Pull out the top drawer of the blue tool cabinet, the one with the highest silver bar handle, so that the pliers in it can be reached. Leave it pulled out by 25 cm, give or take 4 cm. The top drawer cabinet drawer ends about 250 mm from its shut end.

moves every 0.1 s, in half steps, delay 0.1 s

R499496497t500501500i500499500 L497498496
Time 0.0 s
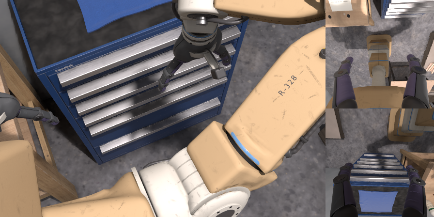C567 R513672342500600500408500460126t500426646i500574647e556583313 L426668308500600500592500539126t500575646i500426647e381586279

R497502498503502504500t500512500i500488500
R495512502506506510500
R493526505508512518500t500511499i500489499
R491536511511518525500t500507499i500490499
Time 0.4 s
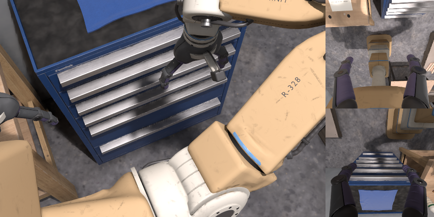C567 R512674343495600502407496463109t500437646i500563647e558585313 L426668308500600500592500539126t500575646i500426647e381586279

R491542516513520530500t500506500i500489500
R490542515515520531500t500505500i500488500
R490540515516522529500t500506500i500488500
R488536514513520526500t500507500i500488500
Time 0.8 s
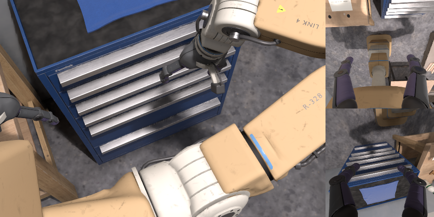C567 R510684347475596513405479476089t500444646i500550647e570603310 L426668308500600500592500539126t500575646i500426647e381586279

R484536512511516525500t500508500i500488500e520692484
R483540514512516527500t500508500i500488500e504684468 L499498497
R494544515511522529500t500508500i500489500e502640439
R494542519514524528500t500508500i500495500e499602428
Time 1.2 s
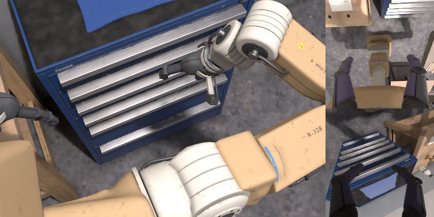C567 R506692351459588524409461485066t500454646i500536647e576639305 L426668308500600500592500539126t500575646i500426647e380586279

R492544518513524530500t500508500i500495500e499582419
R491540520513524530500t500511500e496564420
R492540523513524530500t500503500i500493499e486566422 L497498496
R492542523515524531500t500513498i500478494e472576423
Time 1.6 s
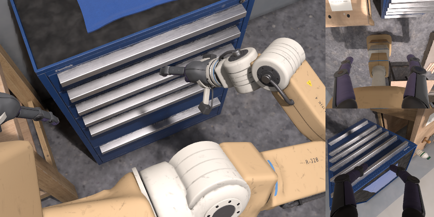C567 R504701356446574539418443496049t500465646i500530647e575656290 L426668308500600500592500539126t500575646i500426647e381586279

R492542523515524531500t500503499i500495499e458580427
R491540525513524530500t500514497i500487496e447578434
R490540526513524530500t500498501i500512503
R487540527513524530500
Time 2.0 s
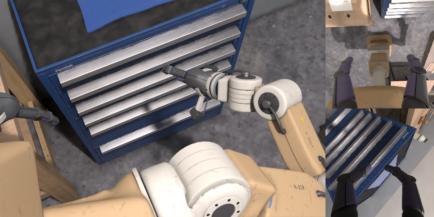C567 R502710362438558554433426502026t500474644i500517644e568672276 L426668308500600500592500539126t500575646i500426647e381586279

R488538525513524530500
R490538526512524532500
R491538529512524532500
R490538531511524529500
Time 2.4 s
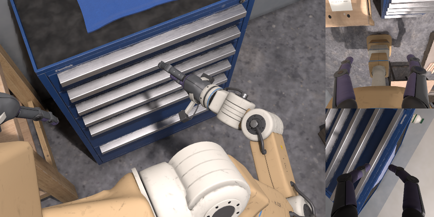C567 R499718368437539567452412506043t500469646i500529647e554684267 L426668308500600500592500539126t500575646i500426647e381586279

R489536533511526529500
R489536533511526529500
R489536533510526531500
R489534533510526531500
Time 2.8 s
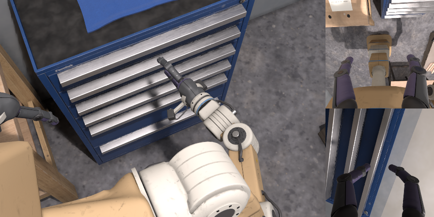C567 R497726376444520580473404505044t500469646i500529647e540692266 L426668308500600500592500539126t500575646i500426647e381586279

R489532533510526528500
R490528531508524523500
R491522525507520520500
R492516518505514516500
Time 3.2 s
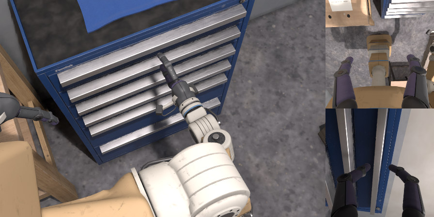C567 R495732383455505589493400502044t500469646i500529647e527697271 L426668308500600500592500539126t500575646i500426647e381586279

R495510513503510511500
hold
hold
hold
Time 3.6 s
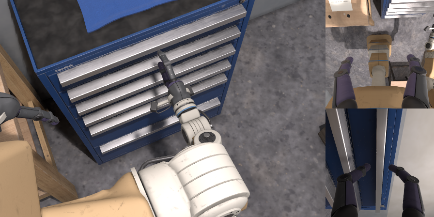C567 R494734386461500592500400500044t500469646i500529647e522698275 L426668308500600500592500539126t500575646i500426647e381586279

hold
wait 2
R498494495
hold
R497494496
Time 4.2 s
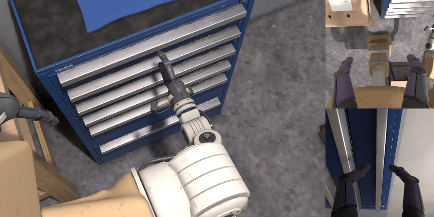C567 R494734386461500592500400500044t500469646i500529647e522698275 L426668308500600500592500539126t500575646i500426647e381586279

hold
hold
R492498514
R485498531t500504500i500497500
R480498544t500507499i500489498
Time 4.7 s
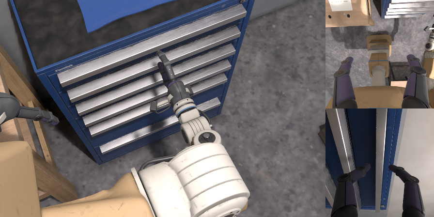C567 R493734386461500592500400500044t500469646i500529647e521698276 L426668308500600500592500539126t500575646i500426647e381586279

R480498544t500504500i500496500
R482496536t500504500i500496500
R487496527t500504501i500497501
R492494514
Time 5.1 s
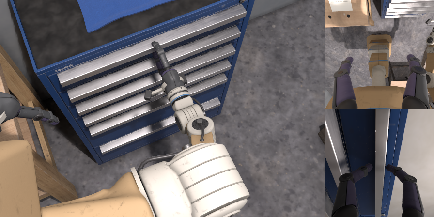C567 R490734395461500592500400500032t500475646i500523646e519697285 L426668308500600500592500539126t500575646i500426647e381586279

Rt500505500i500496500
Rt500505500i500495500
Rt500505500i500495500
Rt500505500i500495500
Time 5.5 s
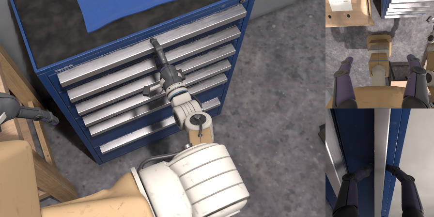C567 R489734398461500592500400500022t500480646i500519647e518697288 L426668308500600500592500539126t500575646i500426647e381586279

R499498497t500505500i500500499
Rt500505500
Rt500505500i500500499
Rt500505500
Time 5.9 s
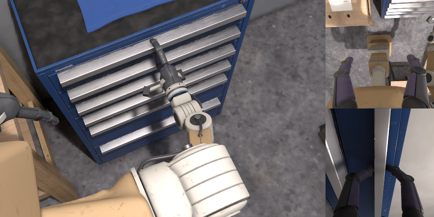C567 R489734398461500592500400500017t500486646i500520647e518697288 L426668308500600500592500539126t500575646i500426647e381586279

Rt500510495i500483494
Rt500520489i500467484
Rt500527482i500457473
R501496494i500459475
R504498484t500526484
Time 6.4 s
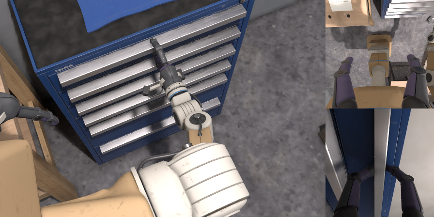C567 R489734398461500592500400500009t500491645i500517645e518697288 L426668308500600500592500539126t500575646i500426647e381586279

R510498469
R518498451
R526498432
R534498414
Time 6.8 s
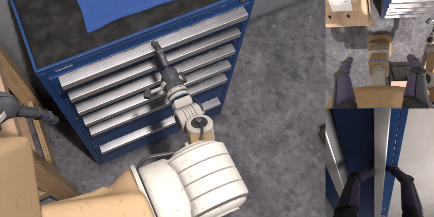C567 R490734394461499592501400499009t500491645i500516645e520697284 L426668308500600499592500539126t500575646i500426647e381585279

R538498402
R542498395
R544498392
R545498390
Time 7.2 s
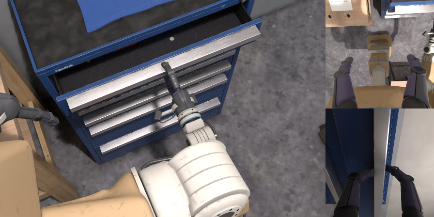C567 R498734376461499592500400499008t500491644i500516645e524697266 L426668307500600500592500539126t500575646i500426647e381586279

R545498390
R542498395
R538498402
R530498421
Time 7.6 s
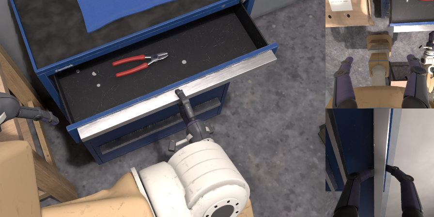C567 R507734355461499592501400499008t500491644i500516644e529692249 L426668308500600500592500539126t500575646i500426647e381586279

R524498436
R518500455
R511500467
R505500482i500462478
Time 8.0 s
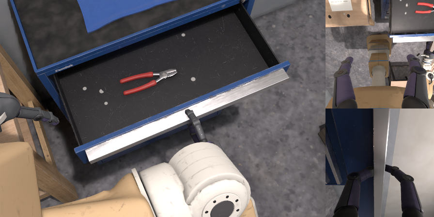C567 R513734342461498592501400499007t500492644i500515644e532688241 L426668308500600500592500539126t500575646i500426647e381586279

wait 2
Rt500519489i500470485
Rt500507497i500489497
R498500499t500499500i500501500
R498498499t500497500i500502500
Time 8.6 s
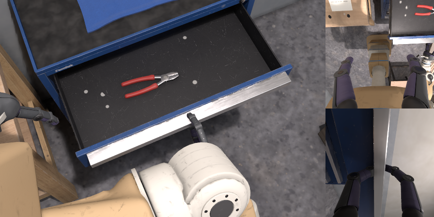C567 R513734340461498592501400498008t500491644i500516644e533687240 L426668308500600500592500539126t500575646i500426647e381586279

Rt500495500i500503500
Rt500477501i500517501
Rt500474501i500524501
R500496496t500481501i500518501
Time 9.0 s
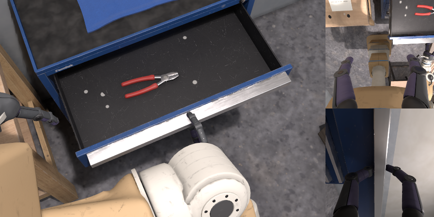C567 R513734340461500592500400500022t500483645i500522645e533687239 L426668308500600500592500539126t500575646i500426647e381586279

R504496489i500505500
R508498477i500498500
R514498458
R520496443
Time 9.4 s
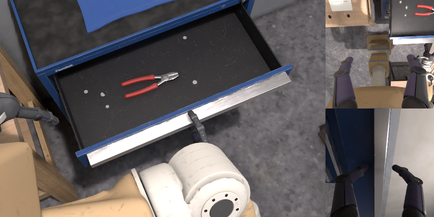C567 R514734338461500592500400500057t500464646i500537646e533686238 L426668308500600500592500539126t500575646i500426647e381586279

R524496436
R526498437
R522498448
R514498462
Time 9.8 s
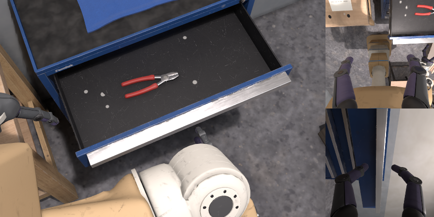C567 R519734326461501592500400501055t500464646i500536646e535681232 L426668307500600500592500539126t500575646i500426647e381586279

R506496481
hold
hold
hold
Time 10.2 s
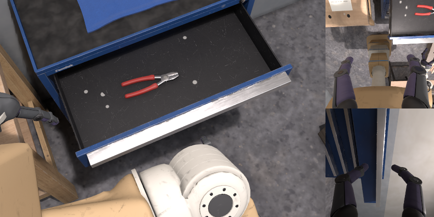C567 R521734322461500592500400500055t500464646i500536646e537679230 L426668308500600500592500539126t500575646i500426647e381586279

hold
hold
hold
hold
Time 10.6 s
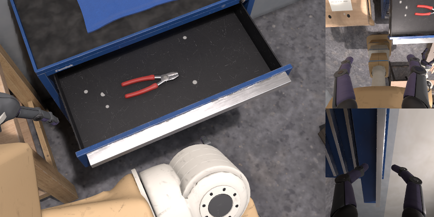C567 R521734322461500592500400500055t500464646i500536646e537679230 L426668308500600500592500539126t500575646i500426647e381586279

hold
hold
hold
hold
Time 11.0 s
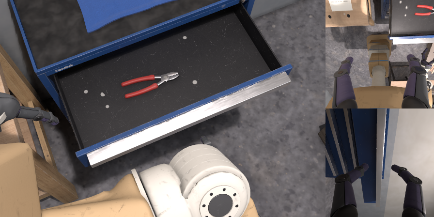C567 R521734322461500592500400500055t500464646i500536646e537679230 L426668308500600500592500539126t500575646i500426647e381586279

done
